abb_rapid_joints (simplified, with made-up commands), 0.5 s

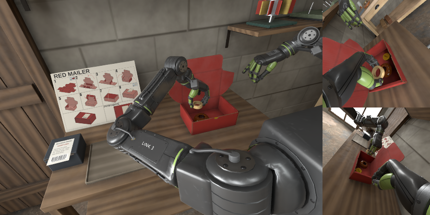R joints 71 61 -47 102 115 -73 -34, 453 -198 1043, 7 25 -96, 26 93 26, 0, tips 14 41 124, 21 51 126, 4 50 125, -12 51 122, -28 90 109. L joints 72 35 -54 102 90 -82 -24, 466 71 976, 9 2 -100, -12 99 1, 39, tips 15 -19 124, 24 -74 125, 6 -74 125, -10 -42 56, -22 -42 51. Torso joints 358. Base. Camera -64 351 1379, 80 -17 -57, -26 -96 -8
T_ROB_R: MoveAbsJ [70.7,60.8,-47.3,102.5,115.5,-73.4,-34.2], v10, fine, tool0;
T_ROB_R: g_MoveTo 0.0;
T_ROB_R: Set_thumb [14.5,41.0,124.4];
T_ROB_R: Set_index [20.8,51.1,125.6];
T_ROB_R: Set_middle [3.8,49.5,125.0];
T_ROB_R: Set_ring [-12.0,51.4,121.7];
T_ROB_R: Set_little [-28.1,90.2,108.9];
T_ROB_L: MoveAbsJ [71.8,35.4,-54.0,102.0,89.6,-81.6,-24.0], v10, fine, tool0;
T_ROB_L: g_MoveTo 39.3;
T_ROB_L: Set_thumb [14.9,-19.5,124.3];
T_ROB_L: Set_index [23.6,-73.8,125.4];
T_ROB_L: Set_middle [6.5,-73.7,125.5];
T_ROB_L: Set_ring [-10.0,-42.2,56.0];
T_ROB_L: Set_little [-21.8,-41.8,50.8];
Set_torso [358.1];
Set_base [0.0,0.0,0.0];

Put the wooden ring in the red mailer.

T_ROB_R: MoveAbsJ [70.7,60.8,-47.3,102.5,115.5,-73.3,-34.1], v10, fine, tool0;
T_ROB_R: Set_thumb [14.9,44.2,123.4];
T_ROB_R: Set_index [21.0,47.1,123.9];
T_ROB_R: Set_middle [3.8,48.8,124.7];
T_ROB_R: Set_ring [-12.0,51.8,121.7];
T_ROB_R: Set_little [-28.0,90.4,109.0];
T_ROB_L: MoveAbsJ [73.7,17.2,-59.7,87.2,83.4,-78.1,-27.8], v300, fine, tool0;
T_ROB_L: g_MoveTo 24.3;
T_ROB_L: Set_thumb [15.9,-33.5,121.3];
T_ROB_L: Set_index [23.5,-69.1,124.1];
T_ROB_L: Set_middle [6.3,-63.4,122.5];
T_ROB_L: Set_ring [-10.0,-43.2,56.0];
T_ROB_L: Set_little [-21.4,-41.8,50.7];
